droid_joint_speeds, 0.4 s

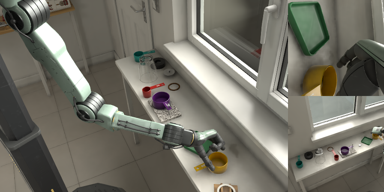R joints 64 15 73 41 -53 -109, 445 -516 61, 18 -59 -79, 96 29 0, 65, tips 20 -1 149, 20 113 150, 8 53 89, -13 48 79. Torso joints 774. Base. Camera -228 -990 1064, 46 62 -63, 74 -66 -11

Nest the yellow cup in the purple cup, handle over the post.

[0.00, 0.02, -0.10, 0.05, 0.07, -0.07, 0.44, -0.002, -0.010, -0.002, -0.002, 0.011, -0.002, 0.000, 0.001, 0.003, 0.000, 0.000, 0.002, 0.000, 0.000, 0.000, 0.000]
